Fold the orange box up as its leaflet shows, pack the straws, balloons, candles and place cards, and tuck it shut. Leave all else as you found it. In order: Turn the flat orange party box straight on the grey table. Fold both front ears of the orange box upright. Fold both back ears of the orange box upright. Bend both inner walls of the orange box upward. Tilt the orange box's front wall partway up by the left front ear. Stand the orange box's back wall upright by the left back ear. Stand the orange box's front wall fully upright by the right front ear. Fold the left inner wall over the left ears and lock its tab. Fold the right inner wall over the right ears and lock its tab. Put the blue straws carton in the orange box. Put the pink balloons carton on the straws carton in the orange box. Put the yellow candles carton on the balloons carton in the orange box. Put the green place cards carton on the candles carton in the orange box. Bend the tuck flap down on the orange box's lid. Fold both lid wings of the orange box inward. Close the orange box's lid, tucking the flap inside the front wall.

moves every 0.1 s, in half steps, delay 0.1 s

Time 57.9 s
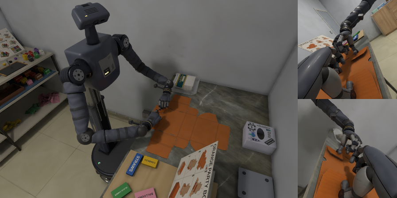C542 R503736460529583548543444571030t515515607i516578608m506543574r490540566l479539560e407698397 L513736483483583446524556579030t515484607i516423607m506456574r490460566l479461560e474703581

R486420468484500509500 L514420532517500493500t501501500
R480428453474500514500t501500500 L523428544529500491500t501500500
R504448438472502514500t500501500 L550448538529500489500
R533470427475502513500e537448466 L576468524525498489500t500499500
R560488423478502507500e549462485 L597488507518496489500
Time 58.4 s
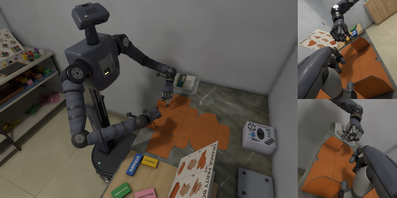C542 R503720446520593529549464580030t516516607i516578608m506543574r490540566l479539560e411682383 L524720493491593465528536589030t516484607i516423607m506456574r490460566l479461560e486692588

R572496425482504502500e554474497 L602500497514496490500
R574502430483504501500 L603502490512496489500
R572502430483504501500 L602500492513496487500
R574504430483504501500 L602502492513496487500
R574510430483504501500 L600510492513496487500
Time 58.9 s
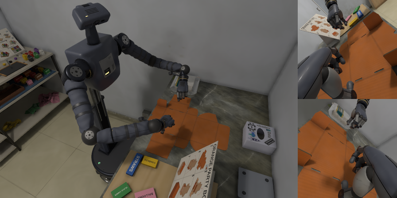C542 R523720425519597514552478582030t516516607i516578608m506543574r490540566l479539560e426677385 L552720492502597477527521594029t516484607i516423607m506456574r490460566l479461560e501687574

R569528435485504501500 L594530492510496489500
R560550442485504501500 L582550494510496489500
R541576461489502501500 L554576495507498492500
R520586479494502500500 L528586497504498495500
R504560493 L508560501
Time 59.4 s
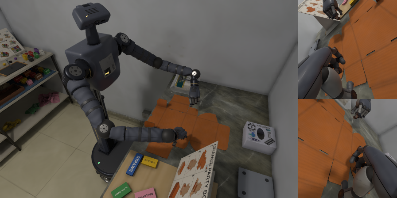C542 R536736412518598503554487583030t516516607i516578608m506543574r490540566l479539560e440677395 L571736490509598485526512596029t516484607i516423607m506456574r490460566l479461560e508684558

R500522500 L502520501
hold
hold
R501512498 L499512502
R501524498 L500524500
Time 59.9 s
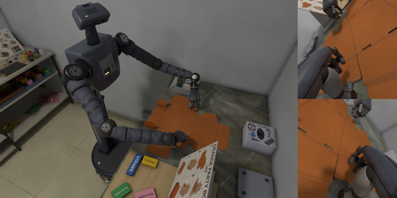C542 R536739412518598502555488583030t516516607i516578608m506543574r490540566l479539560e441678396 L571739491510598485526512596029t516484607i516423607m506456574r490460566l479461560e508684557

R501530498 L499530497
R502526501500498500500 L497526497
R502516507 L496516494
R504504512 L495506490
R506502515 L492504485
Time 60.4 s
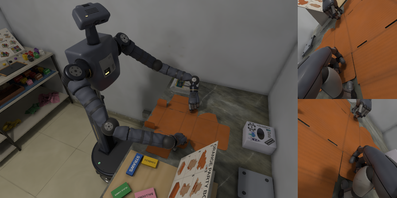C542 R537744413518598503554488583029t515516607i516578608m506543574r490540566l479539560e443680399 L571744489510598485526512596029t516484607i516423607m506456574r490460566l479461560e507686555

R508500513 L492502485
R506496508t501500500e501494496 L495496490
R504490508 L496490492
R502484507501500498500 L496486492498500499500
R502480507 L496482492
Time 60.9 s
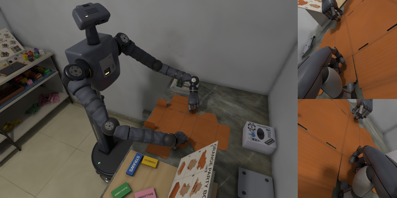C542 R538743414518598502554488583031t516514608i516578608m506543574r490540566l479539560e443679398 L570743488511598485526512596031t516486608i516423607m506456574r490460566l479461560e507686555

R501480509501500498500t500502498 L494482492t501498498
R505478510501500498500t500503498 L495480490498500499500t501497498
R509468518500500494500 L491468482497500497500
R510456527503500492500 L486456474493502496500t500496498
R512452538508498488500t500504498 L482454466486502497500
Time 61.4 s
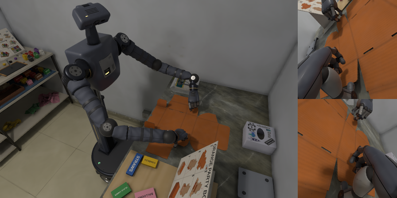C542 R539735416522598502554487583031t515514607i516578608m506543574r490540566l479539560e441678395 L569735486513598483526513596031t516486608i516423607m506456574r490460566l479461560e507686558

R517458544512496483500t501504498 L480460459479504499500t500496497
R518470546517494482500 L477472454475504500500t501496498
R519482549518494483500t502502499 L478484452474506502500
R521494551519494481500 L476496452473506504500t501500499
R521502551520494479500t502499500 L476504452472506503500t501503500
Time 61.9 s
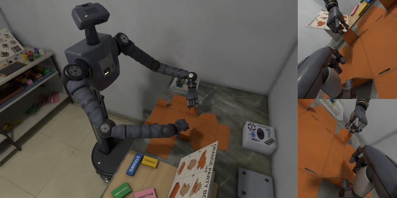C542 R543725428537592516546467583026t515520605i516578608m506543574r490540566l479539560e440681398 L564725474513592462530532590025t516479605i516423607m506456574r490460566l479461560e504690557

R517514548522494478500t502497501 L476516454470508500500t501504501
R516526546522494478500t502496501 L477526456468508500500t502505501
R516534535518494479500t502496501 L482534464471506499500t501504501
R511542523513494481500t501497500 L489542475477506499500t501504500
R506550515506496489500 L492550485488504498500t500503500
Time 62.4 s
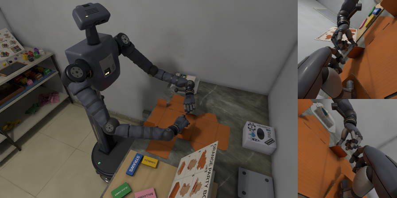C542 R548732439551579533533446578029t518516607i516578608m506543574r490540566l479539560e442689410 L558732463510579440536553577029t517484607i516423607m506456574r490460566l479461560e499695548

R504552508502498494500t500498500 L496550492
R503534503t499498500 L501534498499500497500
R501506498 L502508501500500500500t500502500
R499472491498502506500e483496469 L503480503503500503500t500502500e504498520
R495436484498502512500t500499500e471488444 L506448508505498504500
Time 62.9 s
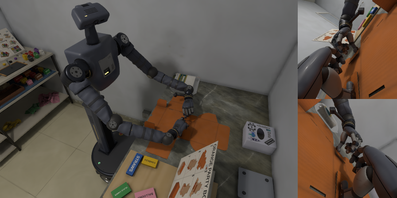C542 R548736440552579533532446578031t516515607i516578608m506543574r490540566l479539560e444689412 L558736463510579439537554576031t516485607i516423607m506456574r490460566l479461560e499695546

R487422470494502519500e478470433 L509432522513498504500
R478430459487502525500t500501500 L511434535521498505500t500500499
R471448450487508527500 L517444542527498507500t500499499
R467466447491516527500 L520458547526496511500
R462484449497524522500 L516472554521488511500t500499500
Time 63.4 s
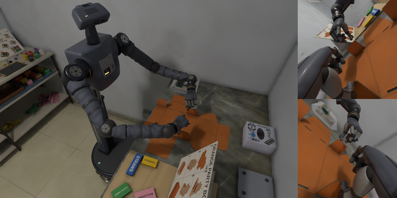C542 R542720428535591522548462579030t516516607i516578608m506543574r490540566l479539560e438680395 L562721472507589456531540586030t516484607i516423607m506456574r490460566l479461560e505689556

R458492454501530517500 L507486561518482510500
R455498459502534513500 L502494564512476508500
R456498462501534511500 L499498565510472508500
R458502461501534511500 L499500565510472508500
R461502459502534511500e446480465 L502502564510474508500
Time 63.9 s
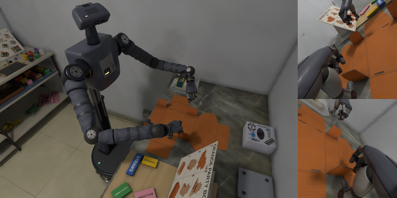C542 R530720416529595512574470560030t516516607i516578608m506543574r490540566l479539560e422678384 L563720490507595469508530595030t516484607i516423607m506456574r490460566l479461560e501688572

R459502459502534511500 L502502562508474507500
R459502459501534511500 L500502561508472507500
R457502460501534511500 L500502563510472508500
R458502461501534511500 L502504564510472508500
R459506459502534511500 L502510564511472506500
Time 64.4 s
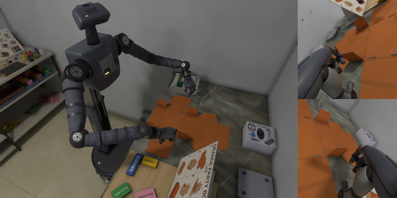C542 R519720405522597505592478533030t516516607i516578608m506543574r490540566l479539560e409673377 L563720508507598479481522596030t516484607i516423607m506456574r490460566l479461560e495686587

R459516459502536511500 L502518564511474506500
R459530459501536511500 L501536559508476507500
R462546462501532511500 L499554552508476507500
R472570471501524509500 L500572536505484504500
R483584482500514506500 L501576517504492501500
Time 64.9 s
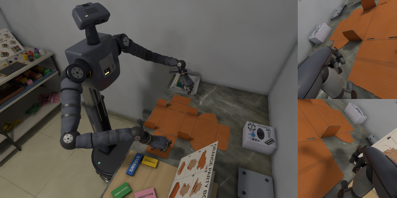C542 R508731394514599501599486505030t516516607i516578608m506543574r490540566l479539560e400676377 L563732522505599488460513591030t516484607i516423607m506456574r490460566l479461560e488685594

R494560494499506504500 L501550504
R499522497 L502518501
L500500500
hold
hold
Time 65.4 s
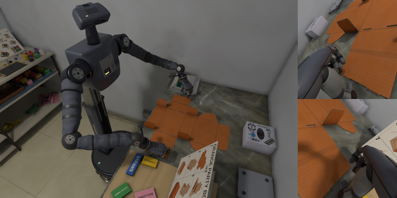C542 R507738393512599500599488502030t516516607i516578608m506543574r490540566l479539560e400679379 L563738523505599489459512590030t516484607i516423607m506456574r490460566l479461560e487687593

hold
R501512498500504500500 L499512497499506502500
R499524496500510500500 L497524497499512502500
R499530496500510500500 L497530497500512500500
R499528496501510498500 L497528497501512498500
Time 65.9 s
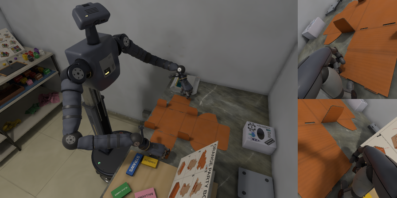C542 R507743392512599500599488497030t516516607i516578608m506543574r490540566l479539560e400682381 L563743523504599489465512593030t516484607i516423607m506456574r490460566l479461560e488688591

R501518503 L496518494500508500500
R504506506500502500500 L494506492
R506504508 L495504490
R505504510 L497504490
L497506490
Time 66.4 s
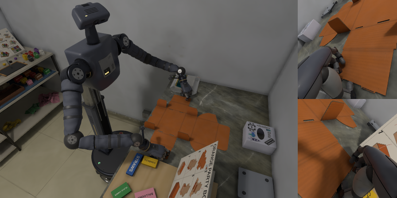C542 R508744393512599499599488494030t514516607i516578608m506543574r490540566l479539560e400684382 L562744521504599489468512594030t514485607i516423607m506456574r490460566l479461560e488689589

L496504492
R504496506t504500500 L498496493t503499499
R504486508500498500500 L498488493498502499500
R504478512500484500500t505501499 L495478490498512499500t504499499
R504472518501472498500 L489474488497522501500
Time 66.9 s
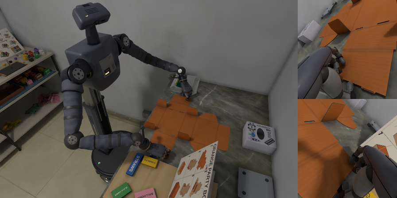C542 R508742394512599499599488499030t512515607i516578608m506543574r490540566l479539560e401682381 L562742521504599489472512595031t514485607i516423607m506456574r490460566l479461560e489688590

R506472521503466499500t507501499 L486474485499528502500t504498499
R507474523503464499500 L487476483499530502500t505498499
R508476526502464501500t508501499 L487476483499530502500
R507478528502464501500t508501499 L486478480499530502500t505497498
R507478530503464499500t509501499 L484480480499530502500
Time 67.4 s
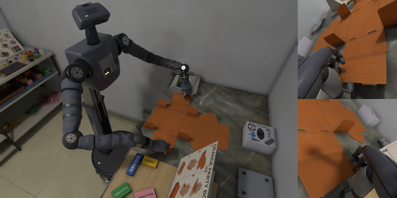C542 R508735398511599503594489531030t514516607i516578608m506543574r490540566l479539560e404674376 L559735518500599488499512599031t515486607i516423607m506456574r490460566l479461560e494685587

R508480532503464499500 L482482479497530501500t504496498
R507482534502464501500t509501499 L481484477497530501500
R507484536502464501500e527494501 L481486477499530502500
R504488537502464501500 L481490477499528502500
R503492535503464499500 L482494479499526502500
